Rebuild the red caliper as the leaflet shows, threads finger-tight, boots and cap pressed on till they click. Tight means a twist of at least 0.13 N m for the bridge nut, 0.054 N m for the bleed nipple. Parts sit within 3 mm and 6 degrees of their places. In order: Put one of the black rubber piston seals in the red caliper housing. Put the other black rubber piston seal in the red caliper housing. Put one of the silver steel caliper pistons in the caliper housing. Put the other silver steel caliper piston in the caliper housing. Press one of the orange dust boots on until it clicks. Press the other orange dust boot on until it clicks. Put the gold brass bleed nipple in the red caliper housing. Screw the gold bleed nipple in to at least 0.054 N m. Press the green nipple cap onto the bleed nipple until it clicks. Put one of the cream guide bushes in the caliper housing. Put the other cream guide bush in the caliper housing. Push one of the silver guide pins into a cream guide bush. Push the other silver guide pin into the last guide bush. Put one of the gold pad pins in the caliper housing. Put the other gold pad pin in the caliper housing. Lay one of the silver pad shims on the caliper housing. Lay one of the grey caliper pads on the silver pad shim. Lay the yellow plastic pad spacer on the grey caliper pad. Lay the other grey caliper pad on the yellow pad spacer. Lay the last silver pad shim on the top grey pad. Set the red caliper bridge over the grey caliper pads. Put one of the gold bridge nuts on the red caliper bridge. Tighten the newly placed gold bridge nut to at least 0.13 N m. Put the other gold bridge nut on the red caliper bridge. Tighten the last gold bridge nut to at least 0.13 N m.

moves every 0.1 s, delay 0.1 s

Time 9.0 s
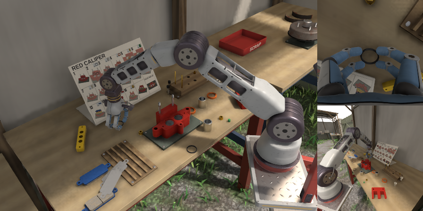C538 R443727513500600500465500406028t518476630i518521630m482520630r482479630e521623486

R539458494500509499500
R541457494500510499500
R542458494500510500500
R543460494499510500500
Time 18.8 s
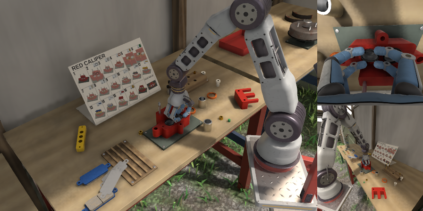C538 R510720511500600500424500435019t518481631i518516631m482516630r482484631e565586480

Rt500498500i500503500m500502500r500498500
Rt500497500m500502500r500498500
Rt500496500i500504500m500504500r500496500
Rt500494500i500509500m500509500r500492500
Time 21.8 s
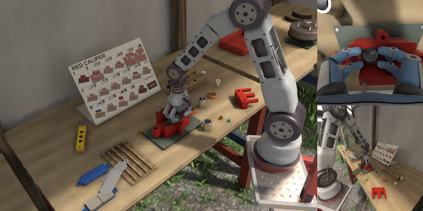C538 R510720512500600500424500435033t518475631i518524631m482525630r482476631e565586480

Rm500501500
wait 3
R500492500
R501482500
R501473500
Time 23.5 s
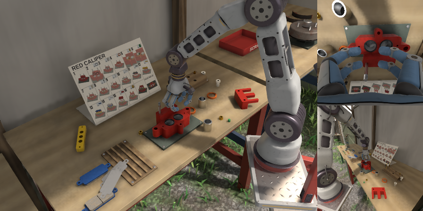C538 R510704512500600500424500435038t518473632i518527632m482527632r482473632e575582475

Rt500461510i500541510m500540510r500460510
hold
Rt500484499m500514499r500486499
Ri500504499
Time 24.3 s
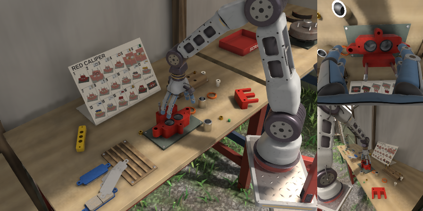C538 R511704512500600500424500435126t518427647i518574647m482574646r482426647e575582475

R526505496t500510500i500490500m500490500r500510500
R535510494t500508500i500489500m500489500r500510500
R542515493t500506500i500489500m500489500r500510500
R546517493t500504500i500489500m500489500r500511500
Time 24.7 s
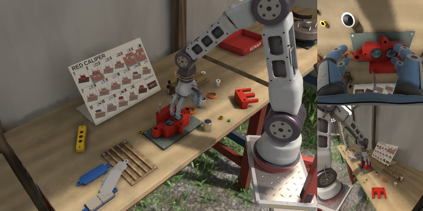C538 R519706510500600500424500435109t518439647i518564647m482563647r482437647e581580473

R542517494500499500500t500504500i500489500m500489500r500511500
R536515495t500505500i500489500m500489500r500511500
R525513496t500507500i500489500m500488500r500511500
R515509497t500508500i500489500m500488500r500511500
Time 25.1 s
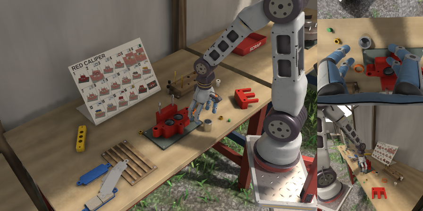C538 R539713506499600500425499434087t518446647i518549647m482549647r482451647e588578470

R507505499t500508500i500488500m500488500r500512500
Rt500508500i500488500m500488500r500512500
Rt500509500i500490500m500495500r500510500
R499500500t500509500i500495500m500495500r500505500
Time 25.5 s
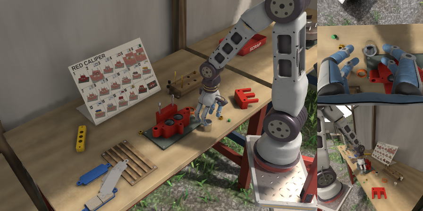C538 R543716505500600500425500434064t518455647i518536647m482535647r482464647e589578470

Rt500509500i500497500m500497500r500504500
Rt500505500i500498500
Rt500506500m500498500
Rt500502499i500498499m500498499r500502499
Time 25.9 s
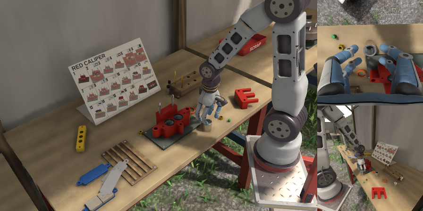C538 R543716505500600500425500434048t518466647i518530647m482530647r482470647e589578470

Rt500506498i500492498m500492498r500508498
Rt500503500i500500499m500499500r500500499
R500503500t500505499i500494499m500494499r500506499
R501509500t500500501i500504501m500504501r500496501
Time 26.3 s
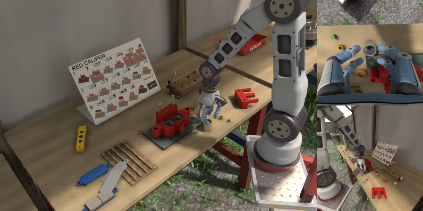C538 R543716505500600500425500434038t518471646i518525646m482525646r482475646e589578470

R501513500
R501512500m500504501
R500509500
hold
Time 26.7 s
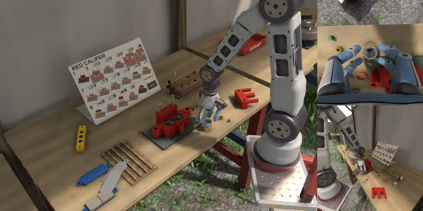C538 R543720505500600500425500434041t518471647i518528646m482528647r482472646e585579473

hold
Rt500502500i500499500m500498500r500501500
Rt500505500i500495500m500495500r500505500
Rt500508500i500492500m500492500r500508500
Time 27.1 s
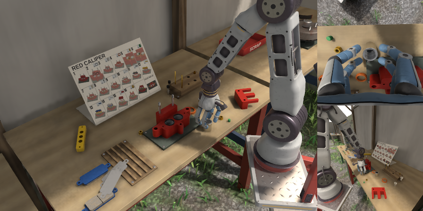C538 R543721505500600500425500434040t518472647i518528647m482528647r482472647e584579474

Rt500510500i500489500m500490500r500511500
Rt500502499i500497499m500497499r500503499
Rt500511496i500485495m500484495r500515495
Rt500503500i500498500m500498500r500502500
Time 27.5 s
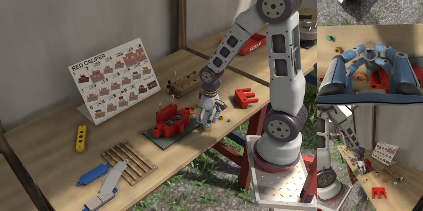C538 R543721505500600500425500434024t518480646i518520646m482520646r482480646e584579474

Rt500500501i500502501m500497501r500502501
Rt500506498i500490497m500490497r500509497
Rt500517492i500473488m500475488r500525488
Rt500522489i500467483m500469483r500530484
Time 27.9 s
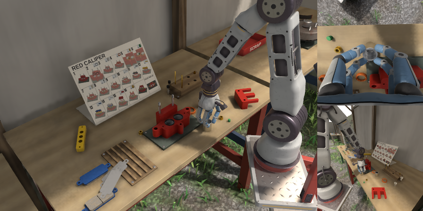C538 R543721505500600500425500434018t519483646i518517646m482515646r482485645e584579474

Rt500516492i500476488m500478488r500522489
Rt499516492i500476488m500478489r500522489
Rm500477488r500523488
Rt499516493i500475488r500524488
R500499500t499517492i500474487m500475487r500525487
R499490500i500473486m500475486r500526486
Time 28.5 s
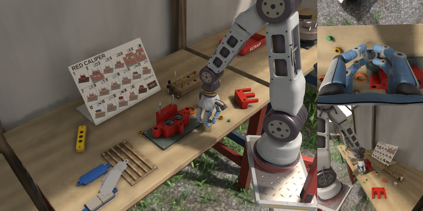C538 R543722505500600500425500434014t520485645i518515645m482513645r482486645e584579474

R497479500t498518492m500474486r500527486
R487467502t498518491i500472485m500474485r500527485
R474460504t498519490i500470483m500472483r500529483
R459462506t499521489i500467481m500469481r500532481
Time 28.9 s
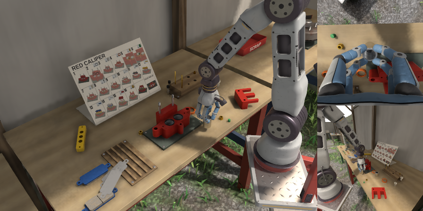C538 R541714506500600500425500434013t520485645i518515645m482513645r482486645e589578470

R448469508
R445482509
R449494508
R464506506
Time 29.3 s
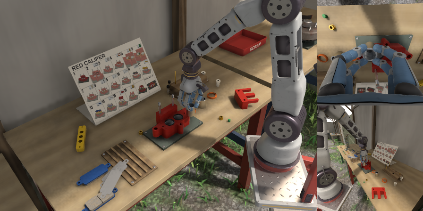C538 R521700510500600500425500434012t520487644i518515645m482513645r482486645e584579471

R481512503
R493510501
R498504500
hold
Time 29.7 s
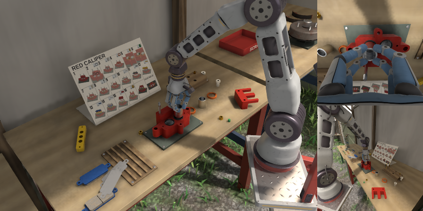C538 R510704512500600500425500434012t521487644i518515645m482513645r482486645e574582475

hold
R500502500
R500504500500500501500
R500505500
R500504500500500501500
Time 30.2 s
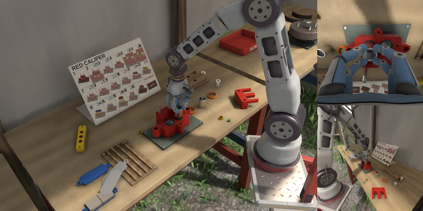C538 R510705511499600500425499434012t521487644i518515645m482513645r482486645e574582476

R500505500
R500504500
R500504500
hold
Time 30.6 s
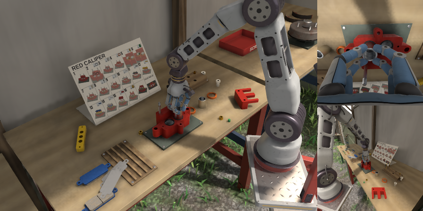C538 R510707512498600500425499434012t521487644i518515645m482513645r482486645e573582476

hold
R501507500
R501514500
R501519501
